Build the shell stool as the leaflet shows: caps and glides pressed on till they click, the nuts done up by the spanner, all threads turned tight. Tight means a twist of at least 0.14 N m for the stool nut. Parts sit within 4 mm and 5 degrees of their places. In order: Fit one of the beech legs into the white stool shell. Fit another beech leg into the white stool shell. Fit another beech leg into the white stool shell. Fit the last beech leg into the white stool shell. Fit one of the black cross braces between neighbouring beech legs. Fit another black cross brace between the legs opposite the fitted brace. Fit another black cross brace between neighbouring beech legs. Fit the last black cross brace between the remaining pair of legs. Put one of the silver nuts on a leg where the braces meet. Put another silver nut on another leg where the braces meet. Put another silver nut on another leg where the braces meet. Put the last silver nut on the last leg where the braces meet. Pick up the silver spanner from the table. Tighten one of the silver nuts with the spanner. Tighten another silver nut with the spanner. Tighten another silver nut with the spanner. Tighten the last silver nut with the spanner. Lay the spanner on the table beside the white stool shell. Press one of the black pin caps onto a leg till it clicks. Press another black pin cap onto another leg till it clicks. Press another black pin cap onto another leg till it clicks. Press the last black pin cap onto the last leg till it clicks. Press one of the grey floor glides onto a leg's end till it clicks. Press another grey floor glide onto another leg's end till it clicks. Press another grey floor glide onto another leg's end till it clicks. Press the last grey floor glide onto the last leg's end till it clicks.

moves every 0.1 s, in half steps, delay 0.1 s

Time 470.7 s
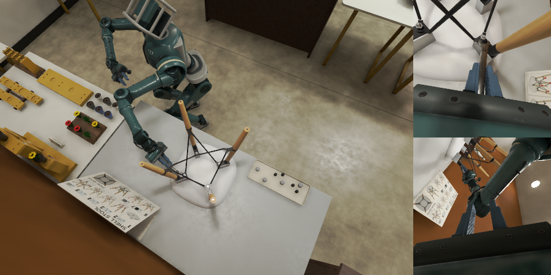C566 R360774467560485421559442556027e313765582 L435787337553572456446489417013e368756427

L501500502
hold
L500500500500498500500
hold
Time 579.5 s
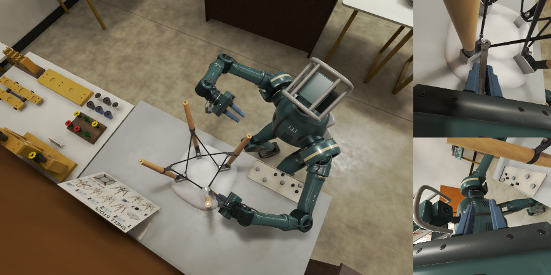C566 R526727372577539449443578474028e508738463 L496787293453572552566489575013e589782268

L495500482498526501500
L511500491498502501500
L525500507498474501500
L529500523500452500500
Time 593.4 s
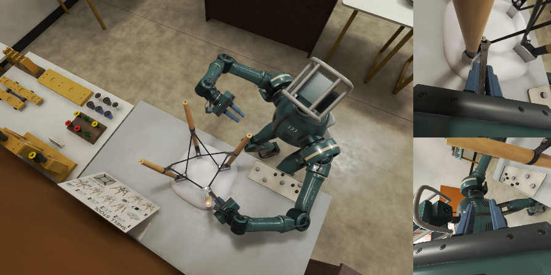C566 R526727372577539449443578474028e508737463 L498787292454572553568490573013e592778266

L531498538501438502500
L524500546501432502500
L514500548503434501500
L505502545503442501500
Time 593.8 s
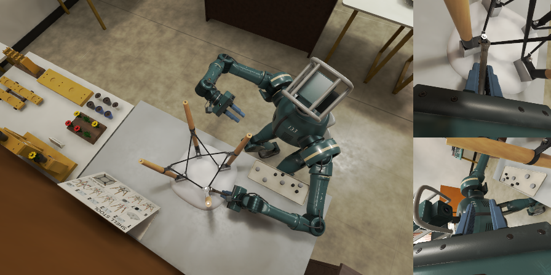C566 R526727372577539449443578474028e508737463 L503787301434571525526491596013e604778262

L500500528502464499500
hold
hold
hold
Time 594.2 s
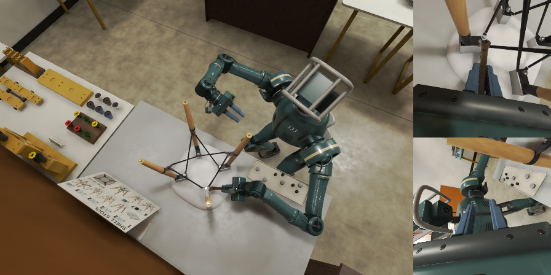C566 R526727372577539450443578474028e508737463 L503787305431571515511490599013e601778263

L501500513500486500500
L500500528500470500500
L497500532498464501500
L495502528500466500500
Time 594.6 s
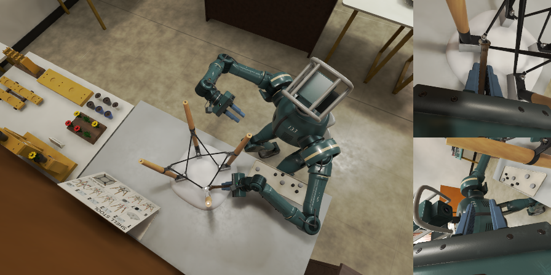C566 R526727372577539449443578474028e508737463 L503787309429570501492490599013e596779265

L492500523502470499500
L491500517502476499500
L492500509500484500500
L493502500
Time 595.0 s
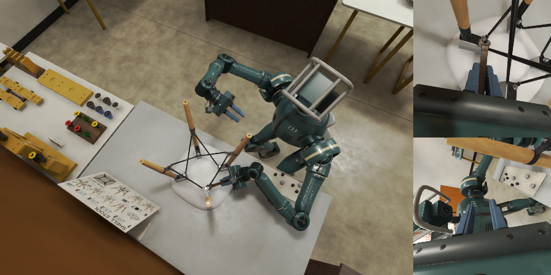C566 R526727372577539449443578474028e508737463 L501787313430570488473490596013e586779269

L497500490503508501500
L499496482502520499500
L503498473500534500500
L503500466500546500500
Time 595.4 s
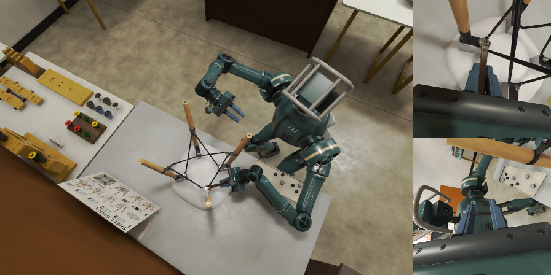C566 R526727372577539449443578474028e508737463 L501787309429570499488489599013e593779266

L503500461500552500500
L497498463497552499500
L492498463496554500500
L488500463497554502500
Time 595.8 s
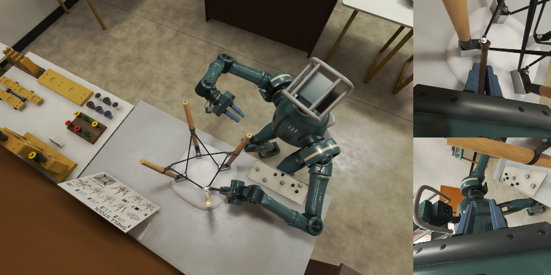C566 R526727372577539449443578474028e508737463 L501787301436571529530488595013e601778263

L485500465497552502500
L481500467497552502500
L479502468497552502500
L481500474497546502500
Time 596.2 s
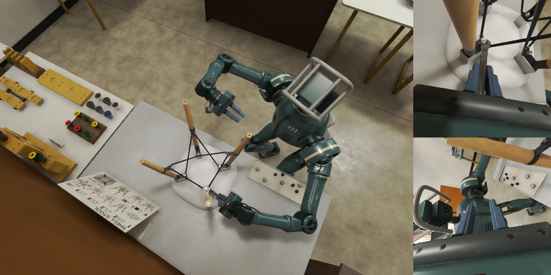C566 R526727372577539449443578474028e508737463 L497787293453571552566489575013e592778266

L495500482497526502500
L511500491498502501500
L526500506498474501500
L530498524500452500500
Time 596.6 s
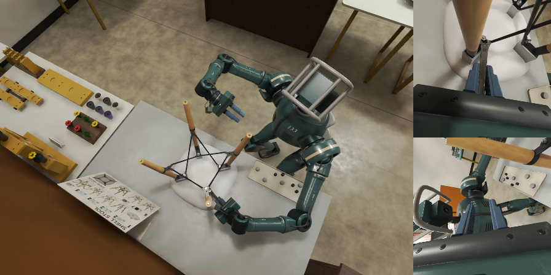C566 R526727372577539449443578474028e508737463 L498787292454572552568491573013e592777266

L529498539502438499500
L522498547500432500500
L514502549501434502500
L507502544503442501500
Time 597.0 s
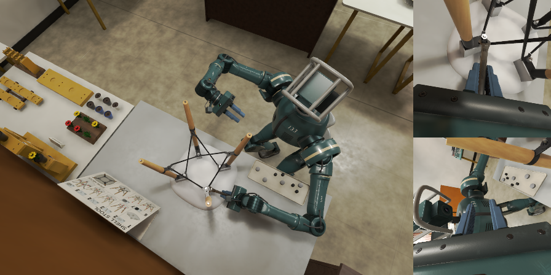C566 R526727372577539449443578474028e508737463 L503787301434571525526491596013e604777262

L502502527503464501500
hold
L499500503502498499500
hold
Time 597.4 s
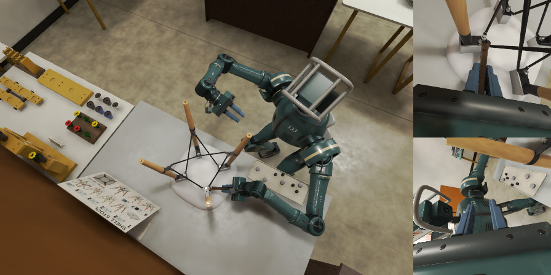C566 R526727372577539450443578474028e508737463 L504787305431570515510489599013e602777262

hold
L500500512500486500500
L499498526499470498500
L497500532497464499500
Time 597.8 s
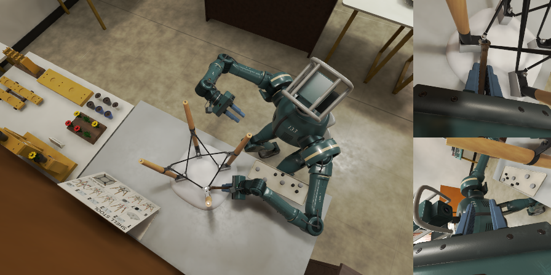C566 R526727372577539450443578474028e508737463 L503787307429571507499489599013e598777264

L495500528500466500500
L492502523500470500500
L492502518500474500500
L492500509503484501500
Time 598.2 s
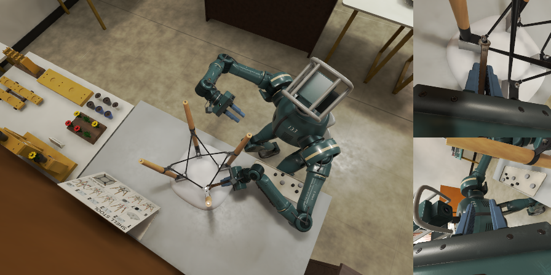C566 R526727372577539450443578474028e508737463 L502787313430570489474490596013e587778268

L493500500503494501500
L497500490500508500500
L500498484500520500500
L502498471502536499500
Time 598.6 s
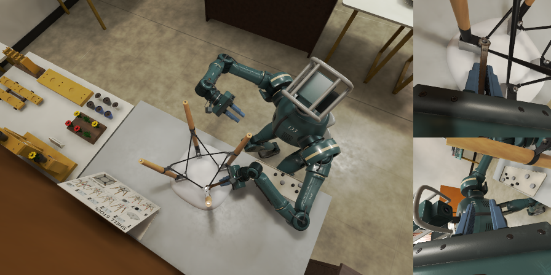C566 R526727372577539449443578474028e508737463 L501787311429570492479489597013e589778267

L502498464499548498500
L501498462497550499500
L497498463498550501500
L493498460498554501500
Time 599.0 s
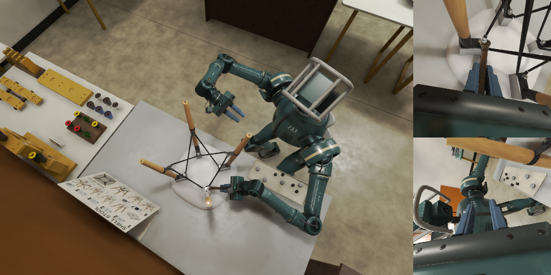C566 R526727372577539449443578474028e508737463 L501787303433571521518488598013e601777263

L490498462497556502500
L486498467497554502500
L481500467497554502500
L478500469498554501500
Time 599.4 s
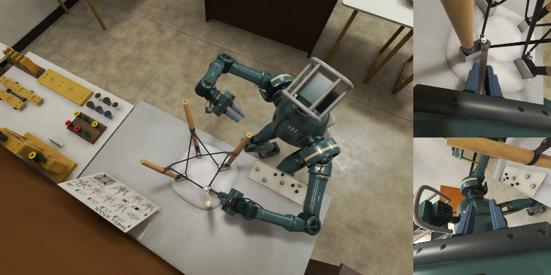C566 R526727372577539449443578474028e508737463 L498787295448571547558489581013e595777264

L481500474498548501500
L495502484498526504500
L511502491499502503500
L527500507498474501500
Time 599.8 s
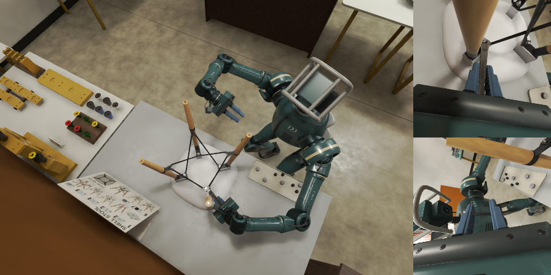C566 R526727372577539449443578474028e508737463 L497787291458571556573490567013e589776267

L530498524499452498500
L531498538500438500500
L523500549500430500500
L515502551501432502500
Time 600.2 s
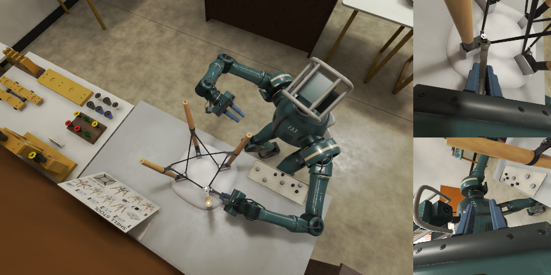C566 R526727372577539450443578474028e508737463 L503787299438572532537491592013e603776262

L504502544503442501500
L501502525503466501500
hold
L500500500
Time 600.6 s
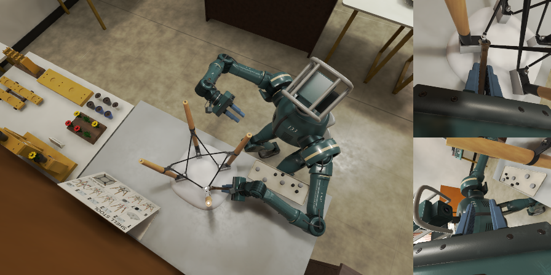C566 R526727372577539450443578474028e508737463 L504787305431570515511490599013e602776262

hold
L499498503500498500500
hold
L500500507500492500500
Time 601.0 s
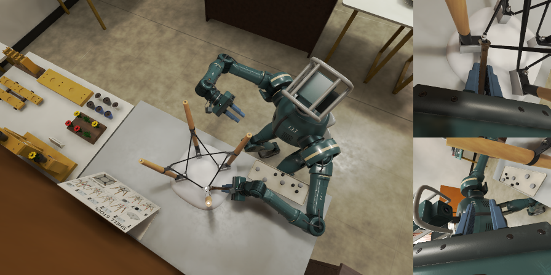C566 R526727372577539449443578474028e508737463 L504787305431571514510490599013e602776262

L499500519500478500500
L498498529499468498500
L496500530499464498500
L493502525500468500500
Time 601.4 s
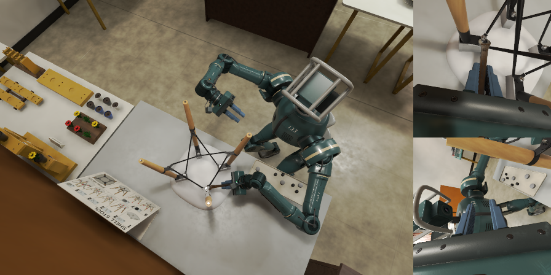C566 R526727372577539449443578474028e508737463 L503787310429570498488490599013e594776265

L491502521500472500500
L492500514502478499500
L491500505503488501500
L494500497500500500500
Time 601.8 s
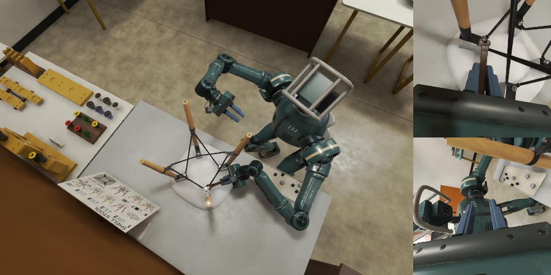C566 R526727372577539449443578474028e508737463 L501787313430570486471489595013e586777269

L498500489500512500500
L501498478502526499500
L504498467502542499500
L503498461500550500500
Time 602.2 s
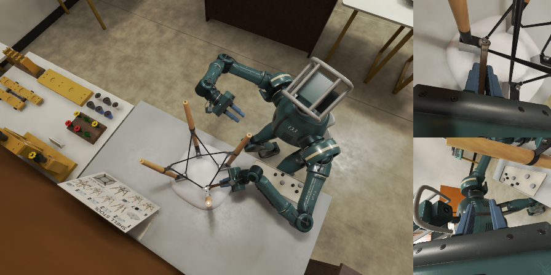C566 R526727372577539449443578474028e508737463 L501787309430571501490488599013e594776265

L500498461498552501500
L496498461497554502500
L492498463497554502500
L489498465497554502500
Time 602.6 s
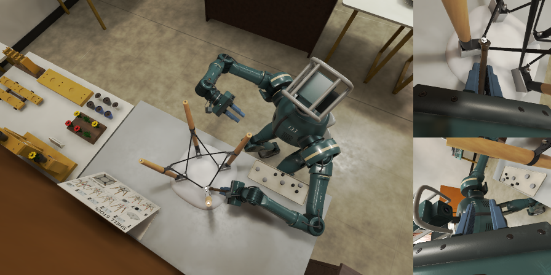C566 R526727372577539449443578474028e508737463 L501787300437571531533488594013e601776262

L484498468497554502500
L479500468497554502500
L479500471497552502500
L484500477498540501500
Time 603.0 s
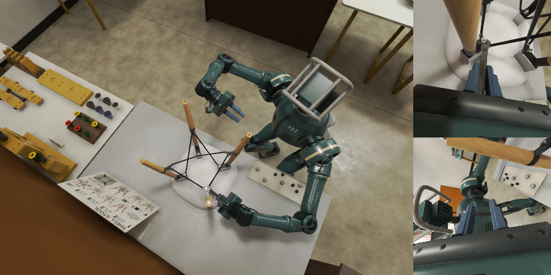C566 R526727372577539449443578474028e508737463 L497787293455572553568489572013e591776266

L501500486
L517500497498490501500
L529500514498464501500
L530498529500446500500
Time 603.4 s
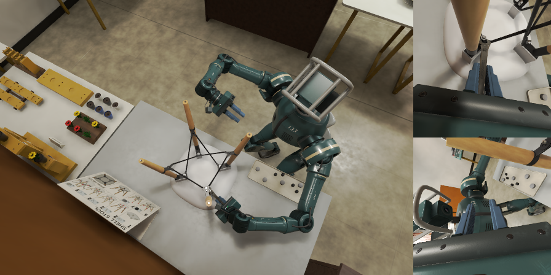C566 R526727372577539450443578474028e508737463 L499787293452572550565491576013e595776265

L527498542500436500500
L521500548501432502500
L512502549501436502500
L504504539503450501500
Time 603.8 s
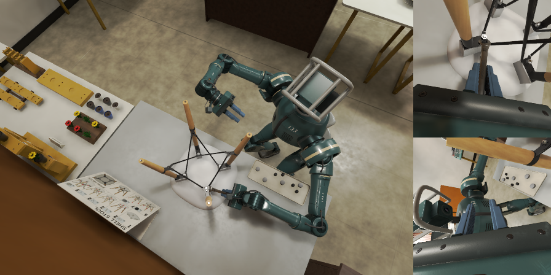C566 R526727372577539450443578474028e508737463 L504787302433571522522491597013e604775262

L499502522503472501500
hold
hold
L501498513501486497500
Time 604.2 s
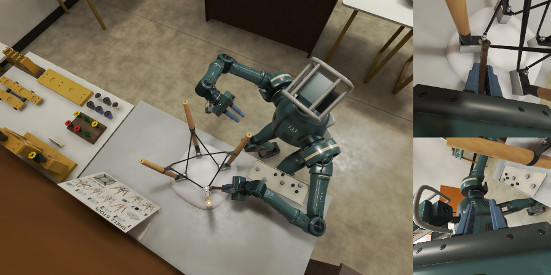C566 R526727372577539450443578474028e508737463 L504787305431571514510490599013e602775262

L500498528499470498500
L497500532500464500500
L494502529500466500500
L492502523502470499500
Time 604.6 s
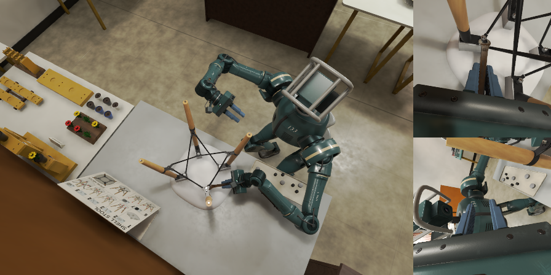C566 R526727372577539450443578474028e508737463 L503787311429570496484490598013e593776265

L493500516502476499500
L491500508502484499500
L491500501
L497498490500508500500
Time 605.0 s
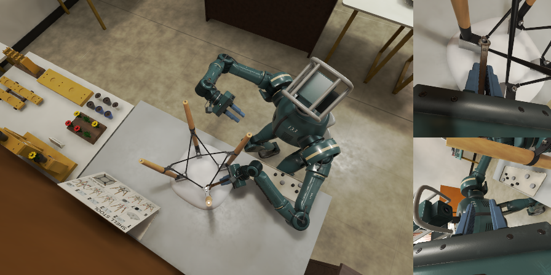C566 R526727372577539449443578474028e508737463 L501787313431571487471489595013e586776268

L500498484500520500500
L503500473500534500500
L505500465500546500500
L502498460500552500500
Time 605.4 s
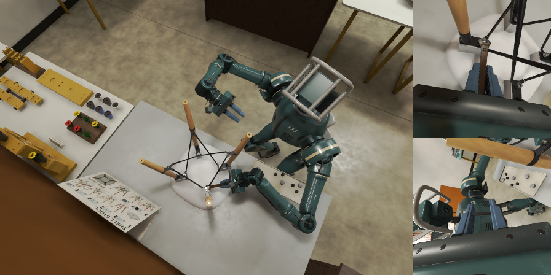C566 R526727372577539449443578474028e508737463 L502787308430571506497488599013e597776264

L499496462497552499500
L493498460497554502500
L488498463497554502500
L485500465498554501500
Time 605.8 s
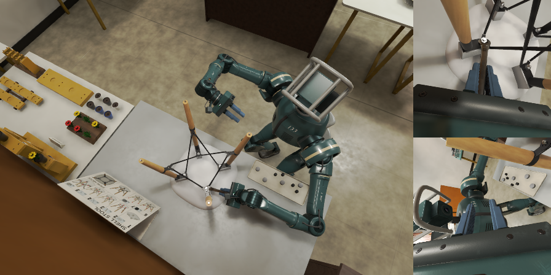C566 R526727372577539449443578474028e508737463 L500787299439571535539488591013e601775262

L481500467498554501500
L479500471497552502500
L481500474497546502500
L495502482499526503500
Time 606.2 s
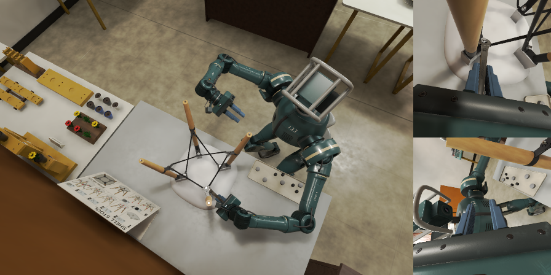C566 R526727372577539449443578474028e508737463 L496787293458572555572489569013e589775267

L511502491499502503500
L526500506498474501500
L530496524499452498500
L530498540500438500500
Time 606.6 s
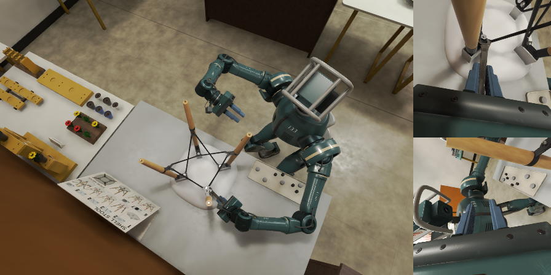C566 R526727372577539450443578474028e508737463 L500787294449572547560490579013e597775263

L522500547500432500500
L515500547500436500500
L507502544500442500500
L501502530503462501500
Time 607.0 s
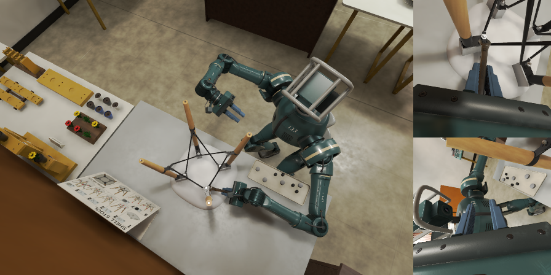C566 R526727372577539449443578474028e508737463 L504787304433572518516491598013e603774262

hold
hold
hold
L500502512500486500500
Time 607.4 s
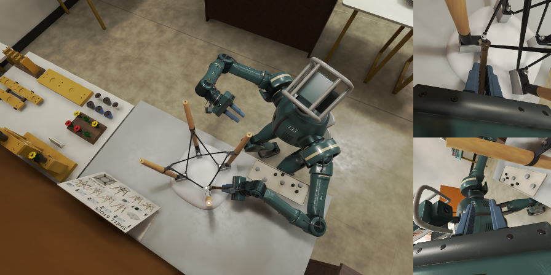C566 R526727372577539450443578474028e508737463 L504787305431571515511489599013e602774262

L498500524499472498500
L497500532497466499500
L495502528500466500500
L492500523502470499500
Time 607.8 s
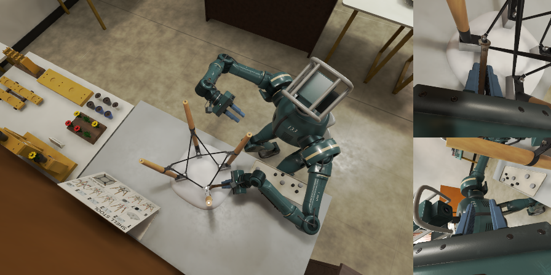C566 R526727372577539449443578474028e508737463 L503787311429570497486490598013e593775265

L491500517502476499500
L492500509500484500500
L494500501
L497500490503508501500
